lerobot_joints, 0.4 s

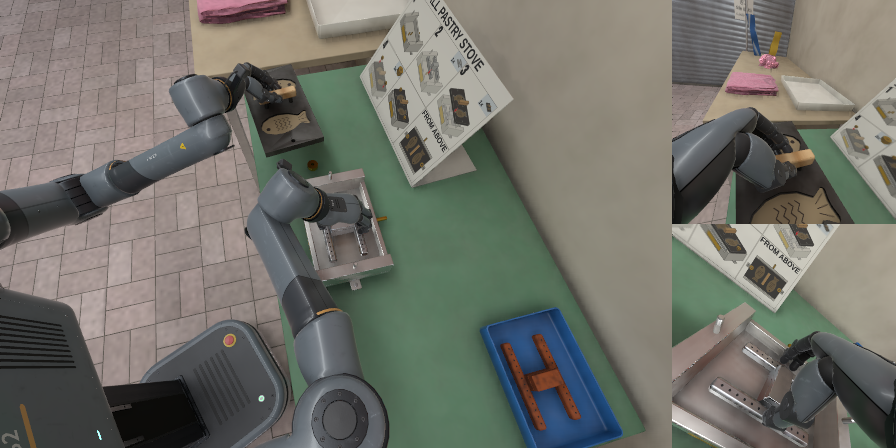R joints 81 24 -92 89 47 -83 114, 600 60 56, -1 0 -100, 92 -38 -1, 70, tips 17 4 124, 28 91 125, 6 91 125, -16 87 121. L joints 11 36 -8 113 -3 -78 109, 634 371 173, 68 -21 -70, -29 -96 0, 11, tips 17 -33 123, 25 -61 124, 6 -61 124, -13 -55 121. Torso joints 626. Base. Camera 406 -178 723, 25 33 -91, 81 -58 1
{"right_j1.pos": 80.6, "right_j2.pos": 23.6, "right_j3.pos": -92.0, "right_j4.pos": 89.3, "right_j5.pos": 47.3, "right_j6.pos": -82.8, "right_j7.pos": 114.2, "right_grip.pos": 73, "right_thumb_x.pos": 16.9, "right_thumb_y.pos": 4.1, "right_thumb_z.pos": 123.7, "right_index_x.pos": 27.6, "right_index_y.pos": 90.7, "right_index_z.pos": 125.0, "right_middle_x.pos": 5.6, "right_middle_y.pos": 90.8, "right_middle_z.pos": 125.2, "right_ring_x.pos": -16.2, "right_ring_y.pos": 86.8, "right_ring_z.pos": 121.0, "left_j1.pos": 11.3, "left_j2.pos": 35.6, "left_j3.pos": -8.4, "left_j4.pos": 113.2, "left_j5.pos": -3.1, "left_j6.pos": -78.1, "left_j7.pos": 109.4, "left_grip.pos": 12, "left_thumb_x.pos": 17.4, "left_thumb_y.pos": -32.7, "left_thumb_z.pos": 123.0, "left_index_x.pos": 24.7, "left_index_y.pos": -60.5, "left_index_z.pos": 124.3, "left_middle_x.pos": 5.6, "left_middle_y.pos": -60.6, "left_middle_z.pos": 124.3, "left_ring_x.pos": -13.3, "left_ring_y.pos": -54.7, "left_ring_z.pos": 120.7, "t1.pos": 625.5, "forward.pos": 0.0, "left.pos": 0.0, "turn_left.pos": 0.0}

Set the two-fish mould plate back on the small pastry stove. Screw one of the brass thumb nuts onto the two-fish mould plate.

{"right_j1.pos": 82.1, "right_j2.pos": 28.9, "right_j3.pos": -87.3, "right_j4.pos": 95.9, "right_j5.pos": 48.9, "right_j6.pos": -85.8, "right_j7.pos": 114.3, "right_grip.pos": 71, "right_thumb_x.pos": 17.2, "right_thumb_y.pos": 3.2, "right_thumb_z.pos": 123.6, "right_index_x.pos": 27.6, "right_index_y.pos": 88.7, "right_index_z.pos": 124.9, "right_middle_x.pos": 5.6, "right_middle_y.pos": 88.9, "right_middle_z.pos": 125.2, "right_ring_x.pos": -16.2, "right_ring_y.pos": 89.1, "right_ring_z.pos": 120.8, "left_j1.pos": 11.3, "left_j2.pos": 35.6, "left_j3.pos": -8.3, "left_j4.pos": 113.8, "left_j5.pos": -3.1, "left_j6.pos": -78.6, "left_j7.pos": 109.3, "left_grip.pos": 0, "left_thumb_x.pos": 24.6, "left_thumb_y.pos": -69.4, "left_thumb_z.pos": 104.8, "left_index_x.pos": 22.8, "left_index_y.pos": -34.9, "left_index_z.pos": 111.5, "left_middle_x.pos": 5.6, "left_middle_y.pos": -45.1, "left_middle_z.pos": 116.4, "left_ring_x.pos": -13.2, "left_ring_y.pos": -52.5, "left_ring_z.pos": 120.4, "t1.pos": 625.9, "forward.pos": 0.0, "left.pos": 0.0, "turn_left.pos": 0.0}
